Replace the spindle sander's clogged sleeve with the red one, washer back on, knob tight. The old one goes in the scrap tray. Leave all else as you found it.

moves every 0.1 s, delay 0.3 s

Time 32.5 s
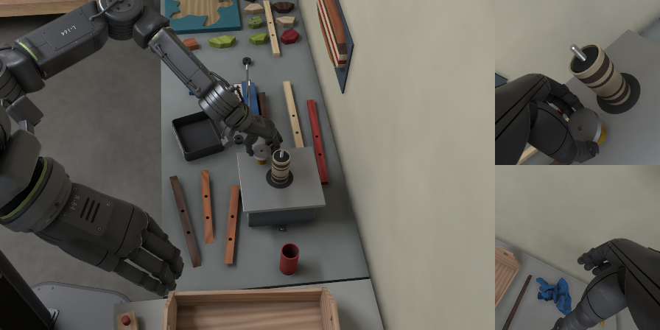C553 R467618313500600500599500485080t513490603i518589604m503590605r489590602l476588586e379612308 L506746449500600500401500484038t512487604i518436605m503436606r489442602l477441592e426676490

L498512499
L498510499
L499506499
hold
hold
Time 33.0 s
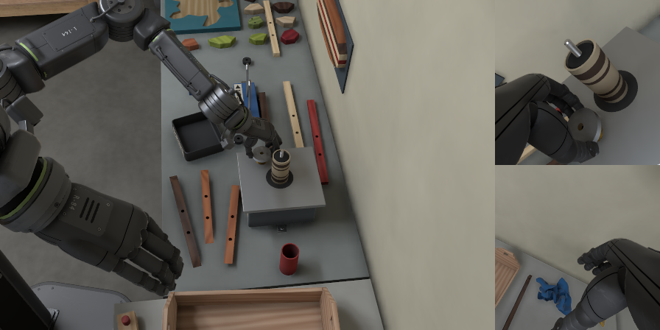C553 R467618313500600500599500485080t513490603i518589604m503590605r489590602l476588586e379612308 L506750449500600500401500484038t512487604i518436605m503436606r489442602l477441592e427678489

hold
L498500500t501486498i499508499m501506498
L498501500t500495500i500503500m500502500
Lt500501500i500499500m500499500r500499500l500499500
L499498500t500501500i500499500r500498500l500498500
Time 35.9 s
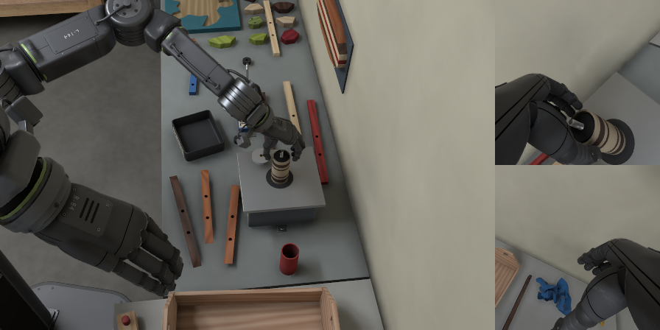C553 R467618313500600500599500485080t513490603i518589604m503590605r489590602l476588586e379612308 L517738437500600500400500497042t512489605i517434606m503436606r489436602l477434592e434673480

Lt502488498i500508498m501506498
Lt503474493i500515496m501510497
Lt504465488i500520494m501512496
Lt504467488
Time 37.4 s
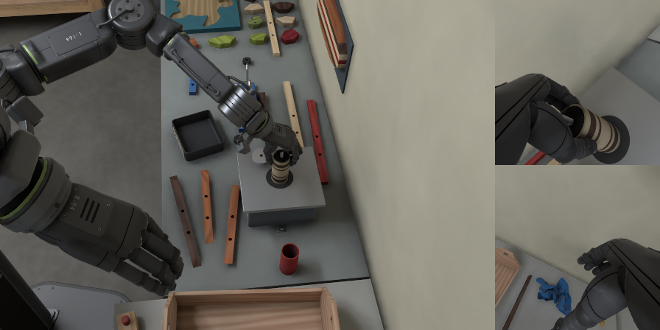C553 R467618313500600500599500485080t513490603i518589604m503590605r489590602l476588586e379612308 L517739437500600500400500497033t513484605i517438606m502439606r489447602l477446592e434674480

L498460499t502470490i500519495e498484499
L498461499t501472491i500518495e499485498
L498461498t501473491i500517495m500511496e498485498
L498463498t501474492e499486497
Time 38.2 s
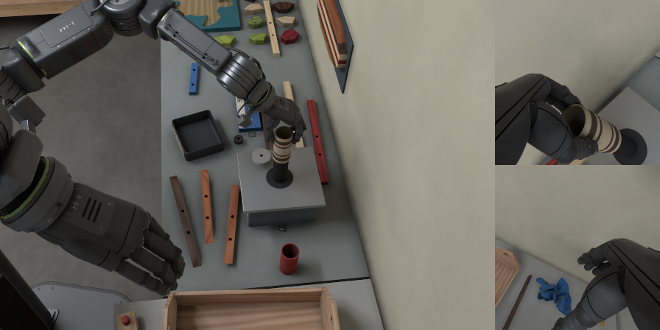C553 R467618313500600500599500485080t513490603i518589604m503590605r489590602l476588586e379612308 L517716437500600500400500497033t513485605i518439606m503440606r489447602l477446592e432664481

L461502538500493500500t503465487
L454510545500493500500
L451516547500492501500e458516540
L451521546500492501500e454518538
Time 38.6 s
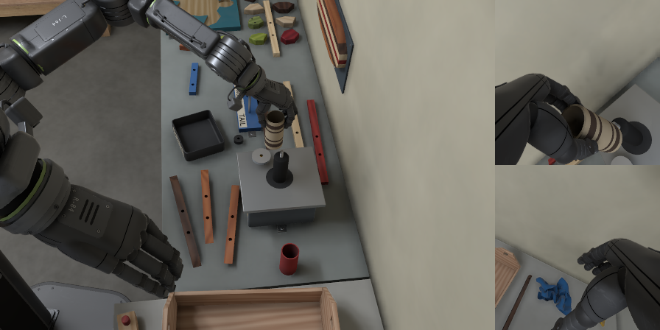C553 R467618312500600500599500485080t513490603i518589604m503590605r489590602l476588586e379612308 L509712445500600500400500491033t512485604i519439606m503440606r489447602l477446592e425664489

L452525545500492501500
L453528544500492501500t503467488
L454531543500491501500
L454534542501491501500t503468489i498519494
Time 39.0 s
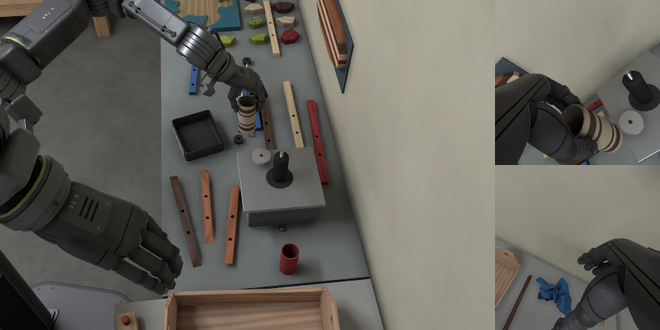C553 R466618313500600500599500485080t513490603i518589604m503590605r489590602l476588586e379612308 L493718461501600500402501482033t512484604i519439606m503439606r489447602l477446592e409670503

L455537541501491501500
L457540539500492500500t503469490m501513496
L460543537500492500500
L465547532500492500500
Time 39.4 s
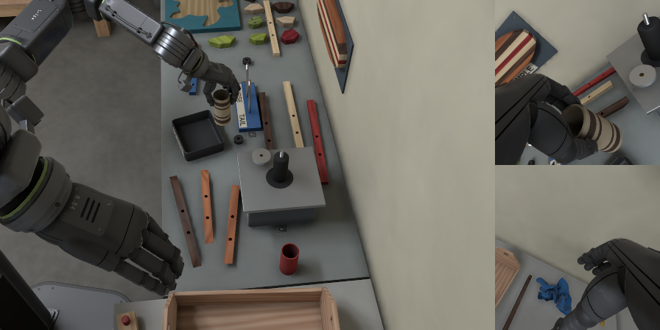C553 R467618313500600500599500485080t513490603i518589604m503590605r489590602l476588586e379612308 L478729475500600500404500472033t512484604i517439606m503439606r489447602l477446592e392680511

L470549527501492501500
L479545518500493501500
L487537511500495500500
L494522504
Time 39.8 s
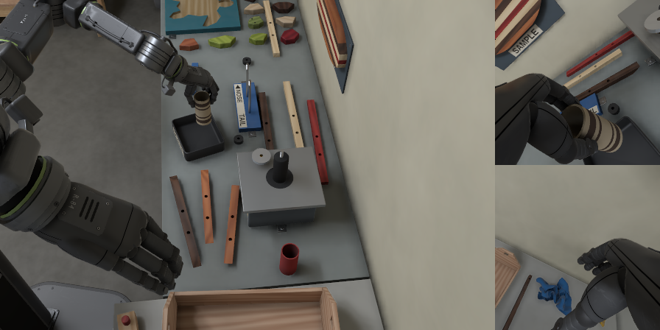C553 R466618313500600500599500485080t513490603i518589604m503590605r489590602l476588586e379612308 L466745487500600500407500463033t513484604i517439606m504439606r489447602l477446592e378687513

L497510501
hold
hold
hold
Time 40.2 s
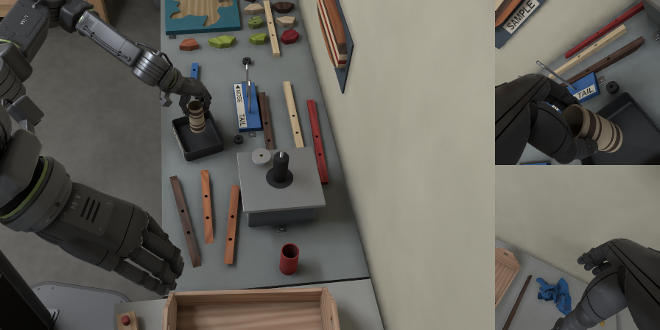C553 R467618313500600500599500485080t513490603i518589604m503590605r489590602l476588586e379612308 L463755490500600500409500459033t513485604i517439606m504439606r489447602l477446592e377687513

hold
L499508498503500501500t502472491i500517495m500512495e512494500
L498518497506500501500t502475493i500516496m500511496e519493498
L498527497506500501500t502477494i500515496e523494498
L498528498t502478495i499514497m501510497e521498498
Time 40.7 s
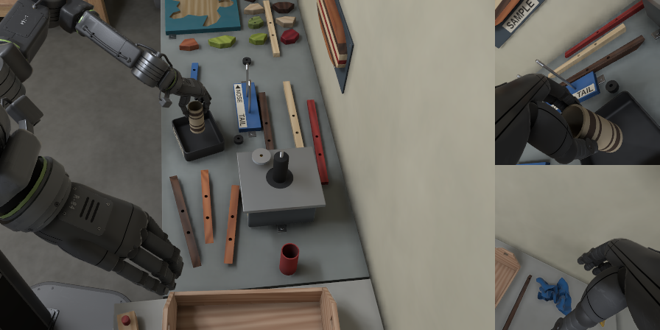C553 R467618313500600500599500485080t513490603i518589604m503590605r489590602l476588586e379612308 L463755490500600500409500459033t513485604i517439606m504439606r489447602l477446592e377686513

L498524499t501479495i499513497
L498517499t501480495m501509497
L499509499i500512497
L499503499
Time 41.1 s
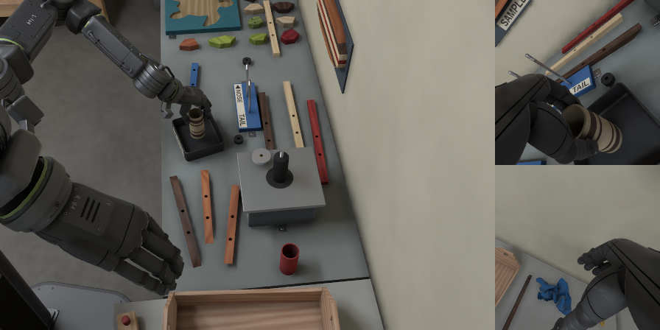C553 R467618313500600500599500485080t513490603i518589604m503590605r489590602l476588586e379612308 L462764490499600506409501459034t513485605i518439606m503440606r489447602l477446592e384685512

Lt501481496
hold
hold
L499500499t500490499i499506499m500504499
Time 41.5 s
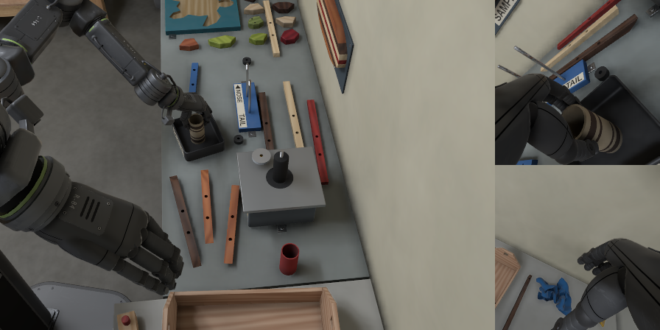C553 R467618313500600500599500485080t513490603i518589604m503590605r489590602l476588586e379612308 L462767490499600506409501459034t513486604i518439605m504440606r489447602l477446592e386685512

Lt500499500i500499500m500500501
Lt500501500m500499500r500499500l500499500
L499500500i500498500m500498500r500498500l500498500
Lt500501500i500498500m500498499r500497500l500497500
L499498500t500502500i500497500m500497500r500496500l500496500
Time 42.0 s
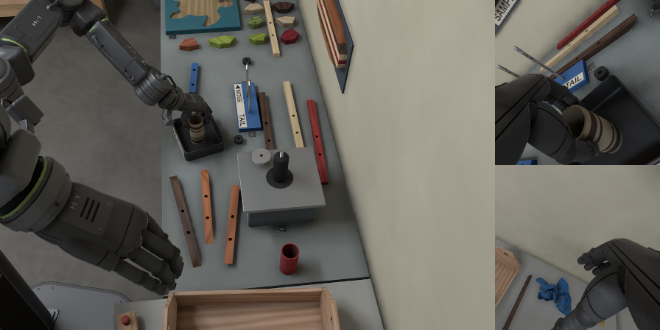C553 R467618313500600500599500485080t513490603i518589604m503590605r489590602l476588586e379612308 L462767490499600506409501459036t512488605i518438606m504439606r489447602l477446592e386685512

L499489499t500507500i500493500m500491500r500489500l500487500
L499477498t500510500i500488500m500487500r500483501l500480499
L501464495500502500500t500511500i500486500m500485500r500479500l499480498
L504456490500505500500m500490500l500488497
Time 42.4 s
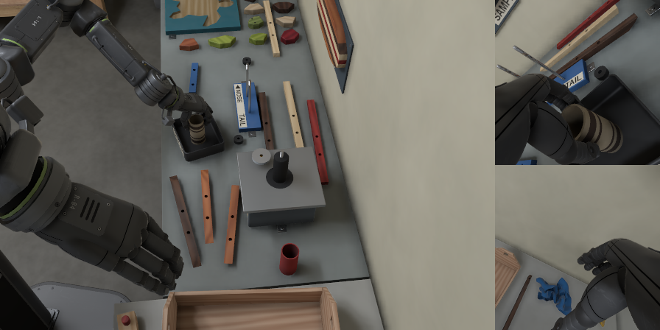C553 R467618313500600500599500485080t513490603i518589604m503590605r489590602l476588586e379612308 L462767490499600506409501459041t513489605i518435606m504436606r489443602l477442592e385685512

L511454479499508500500m500495499r500491499
L518456468499510500500m500499499
L525462457499511500500i499500500r500499500
L528468451500511500500
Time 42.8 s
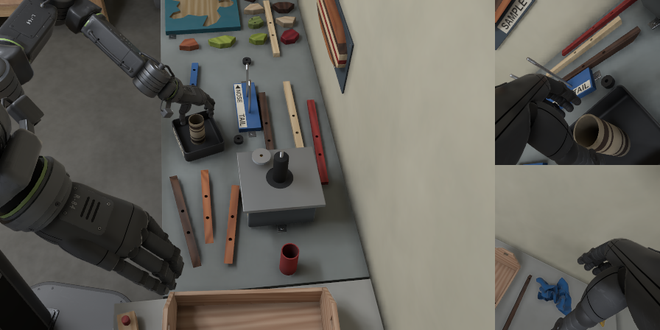C553 R467618313500600500599500485080t513490603i518589604m503590605r489590602l476588586e379612308 L463756488499600505408501462068t512501605i518421606m503421606r489422602l476421590e381684513

L530473447500511500500
L531477445499512500500
L532481444499512500500
L532484443499512500500e550487476
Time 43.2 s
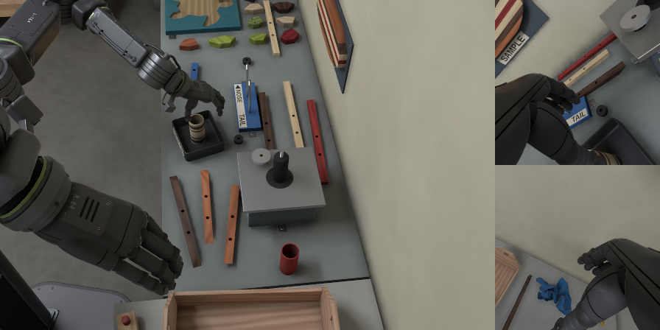C553 R467618313500600500599500485080t513490603i518589604m503590605r489590602l476588586e379612308 L472744474500600505404501474069t512502605i517420606m503420605r489420602l477422591e393682511

L532487443499512500500e551488472
L533489443499512500500
L533492442499512500500
L533494442499512500500
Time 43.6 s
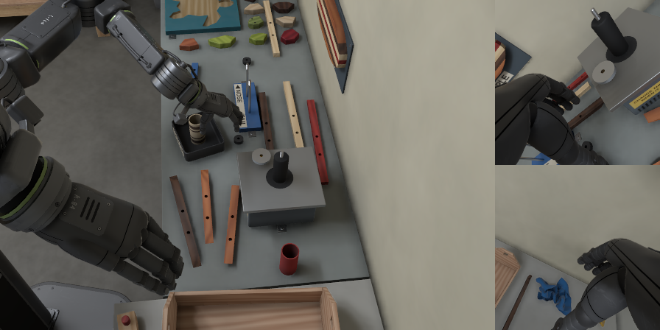C553 R467618313500600500599500485080t513490603i518589604m503590605r489590602l476588586e379612308 L483737455500600504401500487069t512502605i517420606m503420605r489420602l477422591e410679503

L532496442499512500500
L533499442499511499500e541497455
L533502442499511499500
L533506443499511499500
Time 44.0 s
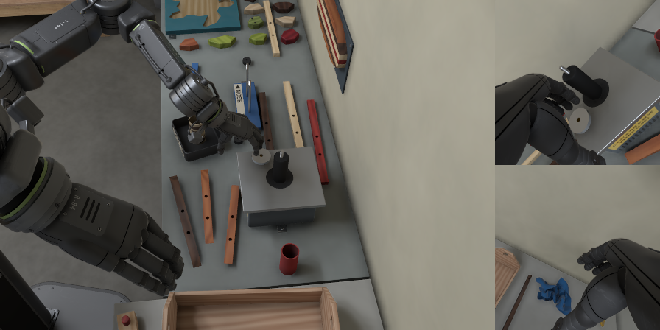C553 R467618313500600500599500485080t513490603i518589604m503590605r489590602l476588586e379612308 L495735436499600503400499502069t512502605i517420606m503420605r489420602l477422591e425677491

L532510444498512499500
L532515445498512499500
L531522447498512499500
L529528451499512499500e521520444
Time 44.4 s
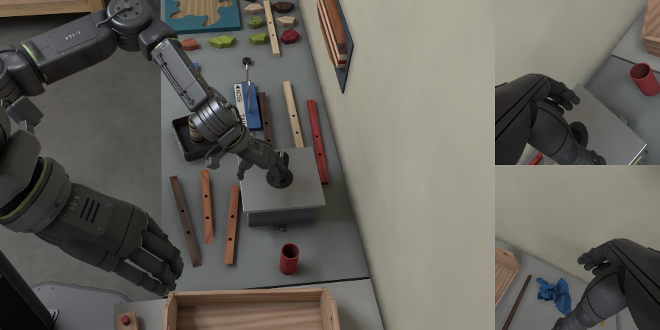C553 R467618313500600500599500485080t513490603i518589604m503590605r489590602l476588586e379612308 L507736416499600503401499515069t512502605i517420606m503420605r489420602l477422591e438677474

L524535459499511499500
L519540468499510499500
L512539480499508499500
L506534490499506499500
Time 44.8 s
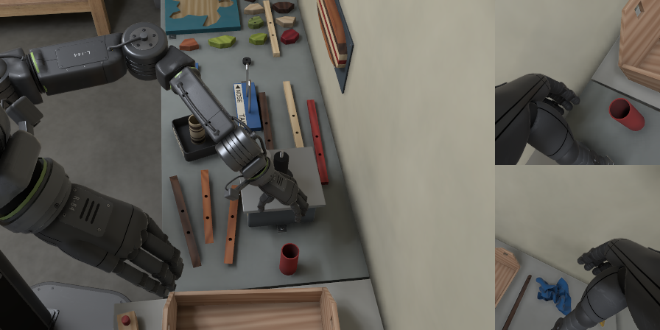C553 R467618313500600500599500485080t513490603i518589604m503590605r489590602l476588586e379612308 L517744398499600501404499529069t512502605i517420606m503420605r489420602l477422591e445683456

L502522497
L500511501500502499500
hold
hold
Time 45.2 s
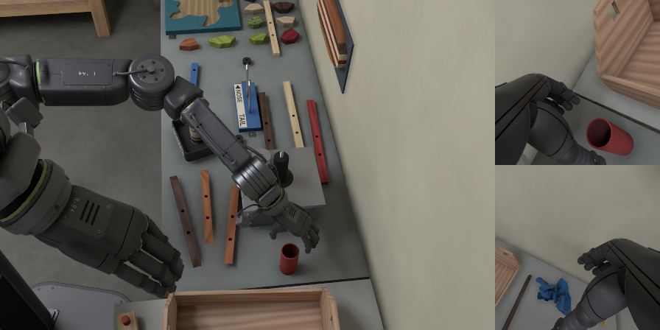C553 R467618312500600500599500485080t513490603i518589604m503590605r489590602l476588586e379612308 L522756391499600500407499538069t512502605i517420606m503420605r489420602l477422591e446691448

hold
hold
hold
L498499501
L498499502
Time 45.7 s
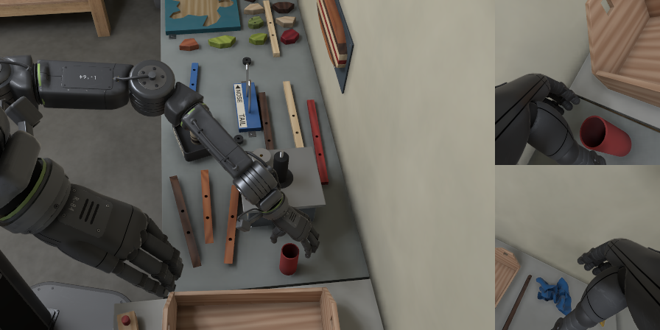C553 R467618312500600500599500485080t513490603i518589604m503590605r489590602l476588586e379612308 L522758391500600500408500539069t512502605i517420606m503420605r489420602l477422591e446692448

hold
hold
hold
L499506500t500498500i500501500m500503500r500503500l500503501
L499514500t500492500i500507500m500509500r500508500l500508501
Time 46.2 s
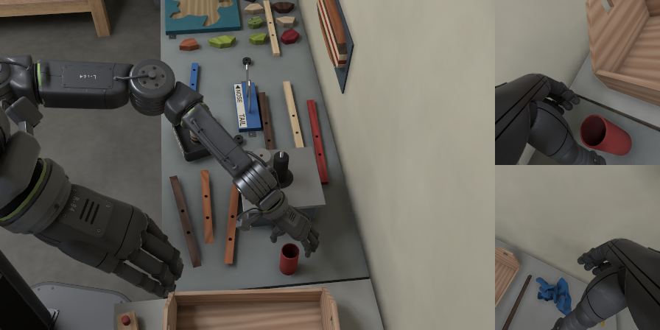C553 R467618312500600500599500485080t513490603i518589604m503590605r489590602l476588586e379612308 L522758391500600500408500539069t512502605i517420606m503420605r489420602l477422591e446692448

L498521500t500489500i500511500m500512500r500512500l500512501
L498523500t500489500i500510500m500512500r500512500l499509499
L498521501t500490500i500510500m500512500r500512500
L498517500t500490500i500511500m500511500r500511500l499505499
L498511500t500490500i500508500m500505500r500505500l500504500
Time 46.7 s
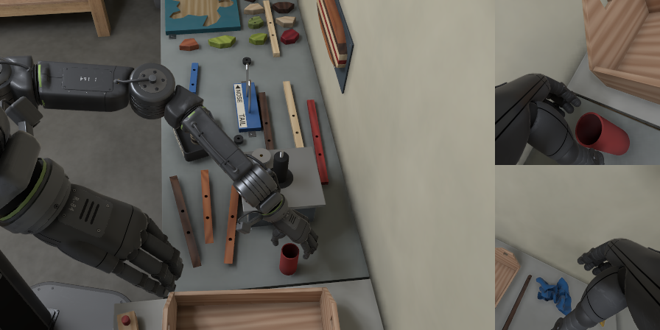C553 R467618312500600500599500485080t513490603i518589604m503590605r489590602l476588586e379612308 L522763391500600500408500539051t513493605i517429606m503430605r489429602l478434593e446695446

Lt500501500i500502500m500501500r500504500l500504500
Lt501494499i500503499m500501499r500503500l500503500
Lt502488497i500507498m500504498
Lt502482496i500509498
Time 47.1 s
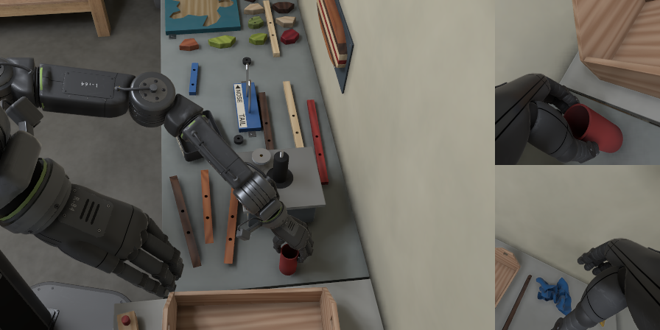C553 R467618313500600500599500485080t513490603i518589604m503590605r489590602l476588586e379612308 L522768391500600500408500539036t512486605i517437606m503439606r489440602l477440592e445698445

Li500509498m500504499
Lt502483497i500511498m500506499r500502500l500502500
hold
hold
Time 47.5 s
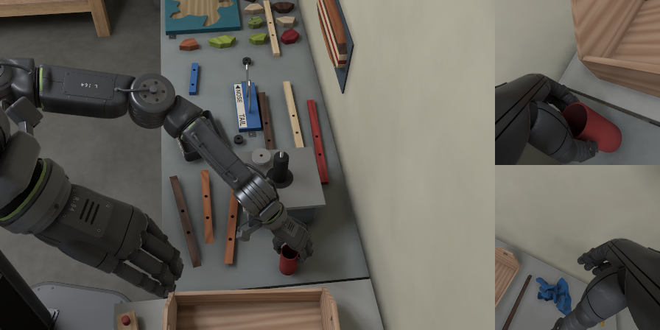C553 R467618312500600500599500485080t513490603i518589604m503590605r489590602l476588586e379612308 L522769391500600500408500539034t512485604i518437605m503439605r489443602l476442592e445698445

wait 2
L499493501e501494500
L499485501
L499472502500498500500
L498461503500497500500
L497449509500495500500
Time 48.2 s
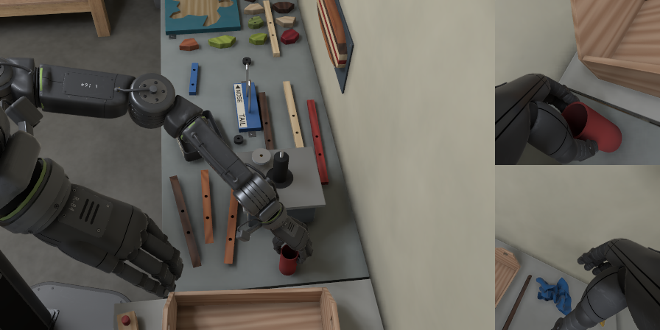C553 R467618312500600500599500485080t513490603i518589604m503590605r489590602l476588586e379612308 L522768391500600500408500539034t513485604i518437605m503440605r489445602l476444592e446697445

L496441516500494500500e499467524
L496438524500493500500e497464527
L496439530500493500500
L495442536500492500500
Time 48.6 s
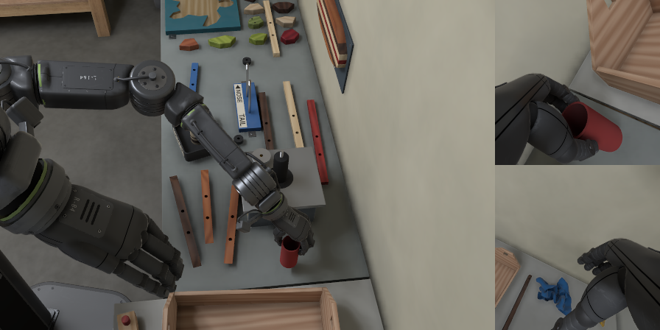C553 R467618312500600500599500485080t513490603i518589604m503590605r489590602l476588586e379612308 L522755393500600500406500535034t513485604i518437605m503440605r489445602l476444592e446688451

L495444540500492500500
L494447544500492501500
L494450547500493501500
L494453551500493501500e483480531
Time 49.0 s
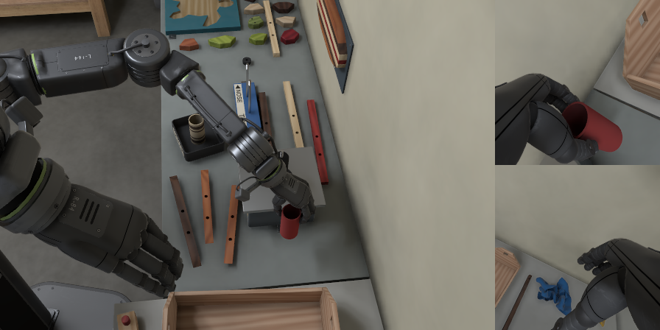C553 R467618312500600500599500485080t513490603i518589604m503590605r489590602l476588586e379611308 L521734403501600500404501527034t513485604i518437605m503440605r489445602l476444592e443677463

L493457554500492500500e481481531
L493464554500493500500
L493473551500493500500
L495488541500495501500
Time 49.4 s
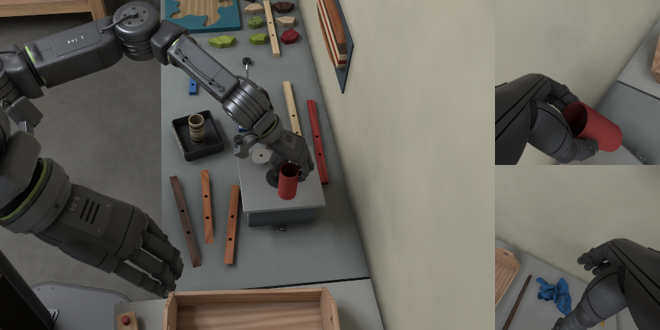C553 R467618313500600500599500485080t513490603i518589604m503590605r489590602l476588586e379611308 L519718419500600500402500519034t513485604i518437605m503440605r489445602l476444592e437670474

L496500528501496500500
L497505515
L498504506
hold
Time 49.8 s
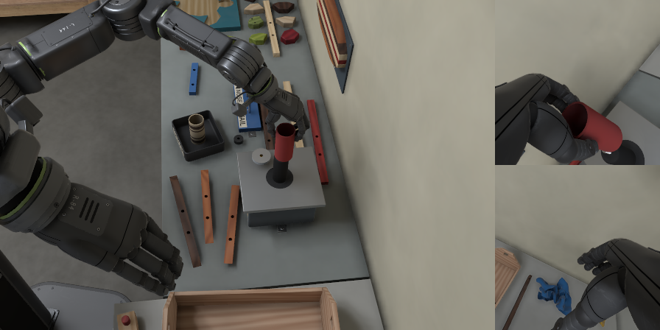C553 R467618313500600500599500485080t513490603i518589604m503590605r489590602l476588586e379612308 L517710435500600499401500511033t513485604i518437605m503440605r489445602l476444592e432669482

hold
hold
hold
hold
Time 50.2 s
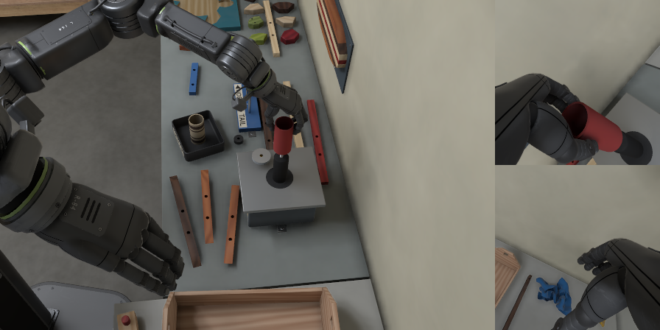C553 R467618313500600500599500485080t513490603i518589604m503590605r489590602l476588586e379612308 L517712438500600500400500510033t513485604i518437605m503440605r489445602l476444592e431669483

L499499499
L499499498
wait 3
L498506501499500500500
L498514502t500483497i498512498m502506499
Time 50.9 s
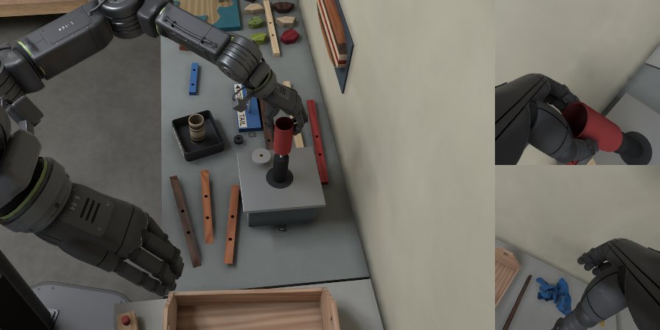C553 R467618313500600500599500485080t513490603i518589604m503590605r489590602l476588586e379612308 L517712437500600500400500510033t513485604i518437605m503440605r489445602l476444592e431669483

L498519502498500500500
L499519501
L499516501
L498515500
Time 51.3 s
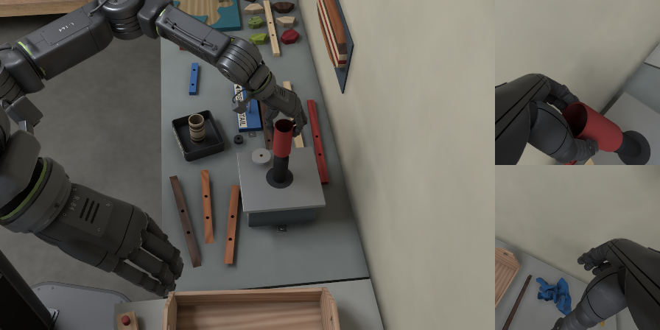C553 R467618313500600500599500485080t513490603i518589604m503590605r489590602l476588586e379612308 L517715438500600499400500510034t512485605i517438606m504440606r489445602l476444592e431671484

L498516500e501503499
L498519499
L498522499t502482496i500511498m500506498
L499526500
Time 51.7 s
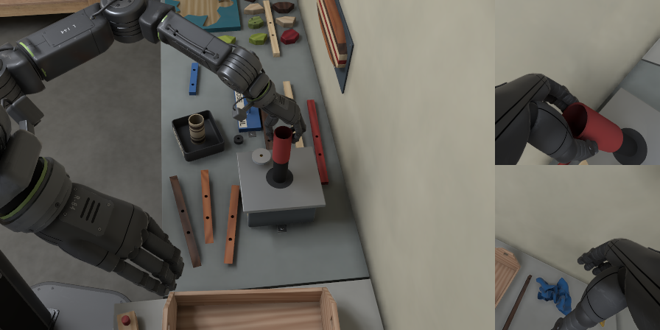C553 R467618313500600500599500485080t513490603i518589604m503590605r489590602l476588586e379612308 L517721438500600498400501510034t512485605i517438606m504440605r489445602l476444592e431673484

L499528500
L499529501
L499528500
L498528500
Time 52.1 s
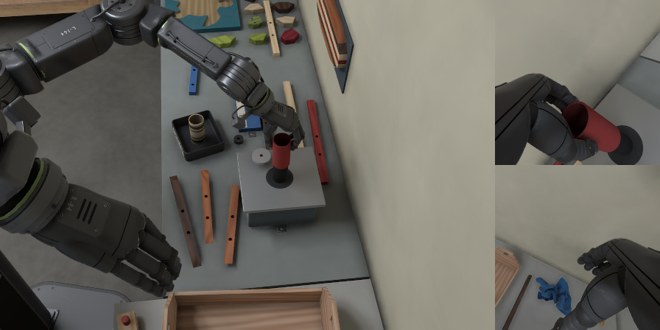C553 R466618312500600500599500485080t513490603i518589604m503590605r489590602l476588586e379612308 L517728438501600498400501510033t512485604i517438606m504440605r489445602l476444592e431675484

L498528500
L498527500
L498525500
L498520500
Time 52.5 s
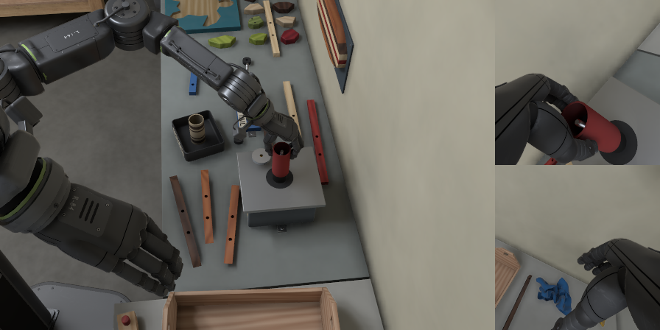C553 R466618313500600500599500485080t513490603i518589604m503590605r489590602l476588586e379612308 L517736438501600498400501510033t512484604i517437606m504440605r489445602l476444592e432679483

L498514500
hold
hold
hold
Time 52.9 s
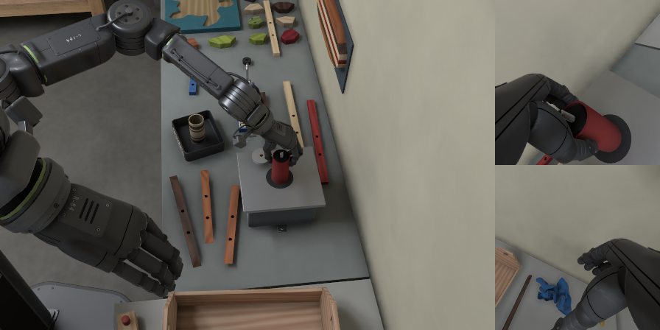C553 R466618313500600500599500485080t513490603i518589604m503590605r489590602l476588586e379612308 L517741438501600498400501510033t512484604i517437606m504440605r489445602l476444592e432681483

hold
L498504499t501492499i499506499m500503499
L498502499t500499500i500500501m500501500
L498501499t500501500i500499500m500499500r500499500l500499500
Lt500502500i500499500m500499500r500498500l500498500
Lt500502500i500498499m500498500r500497500l500497500
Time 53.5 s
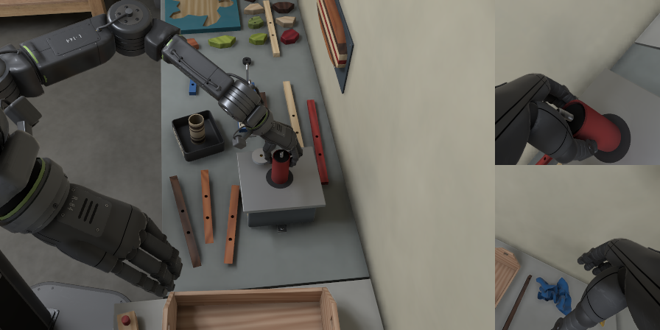C553 R466618313500600500599500485080t513490603i518589604m503590605r489590602l476588586e379612308 L517742438501600498400501510034t512484604i517436606m503439605r489445602l476444592e432681483

L498497499t500502500i500498500m500497500r500496500l500496500
L499488499t501507500i500493500m500490500r500489500l500487500
L499478500t501512500i500488500m500484500r500481500l499481499e499487500
L497466502501498500500t501514500i500487499m500485500r500483501l500481498e498483502
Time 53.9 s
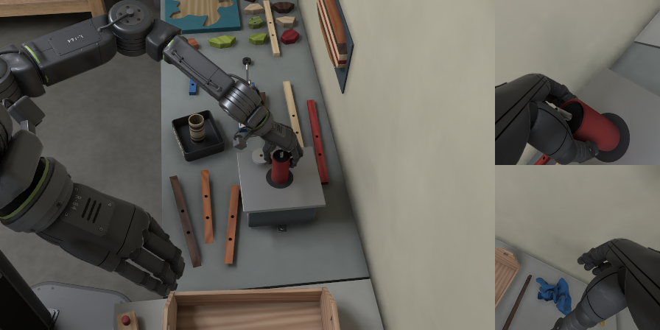C553 R467618313500600500599500485080t513490603i518589604m503590605r489590602l476588586e379612308 L517742438500600498400500510039t512487604i517434606m503437605r489443602l476441592e432681483

L493460506501496500500t500510500r500486500l501489497
L485461513501493500500i500496500
L478471520500491500500r500496499
L475491524500490500500l500497499
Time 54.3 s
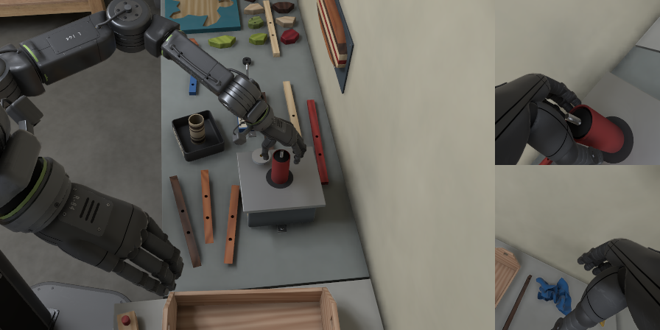C553 R467618313500600500599500485080t513490603i518589604m503590605r489590602l476588586e379612308 L517735438500600499400500509065t513499605i517421605m503421605r489424603l476421590e431677484

L477512523500490501500
L482534518501490501500
L487546512501489501500
L492545506501490500500e502513498
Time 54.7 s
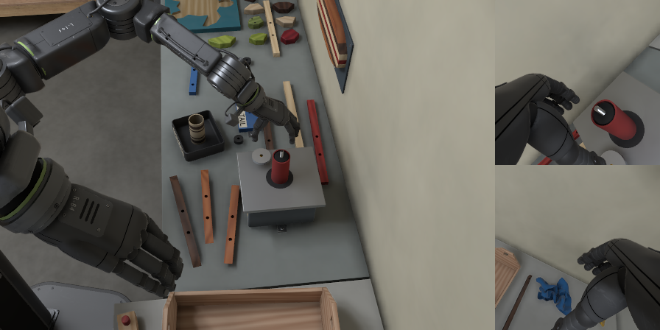C553 R466618313500600500599500485080t513490603i518589604m503590605r489590602l476588586e379612308 L510727445501600499400501498071t512503604i517419606m503419605r489419602l477420590e425675491

L495536503500492500500
L497521500
L498509500500498500500
hold
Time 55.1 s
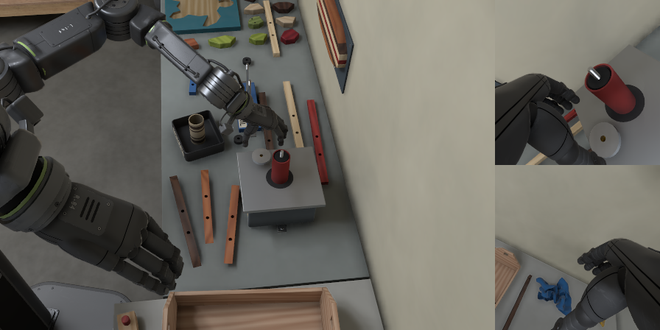C553 R467618313500600500599500485080t513490603i518589604m503590605r489590602l476588586e379612308 L506741449500600500401500486071t512503604i517419606m503419605r489419602l477418589e424680492

hold
L499499499
hold
L499503499t500494500i500504500m500506500r500506500l500505502
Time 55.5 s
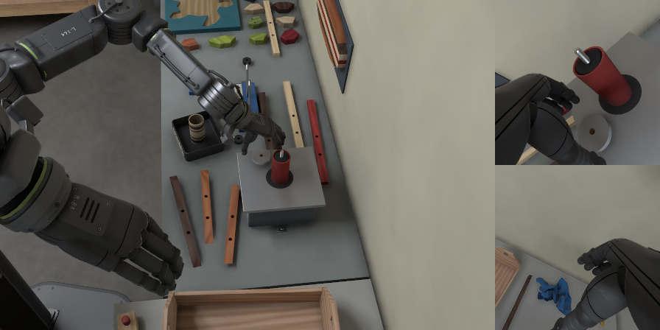C553 R467618313500600500599500485080t513490603i518589604m503590605r489590602l476588586e379612308 L506745449500600500401500484071t512503604i517419606m503419605r489419602l477418589e425681491

L498510500t500489500i500510500m500511500r500511500l500510503
L498515500t500488500i500511500m500512500r500512500l500510502
L498517500t500489500i500510500m500512500r500512500l500510501
L499513500t500489500i500510500m500510500r500505500l500505500
Lt500496500i500504500m500505500r500505500l500505500
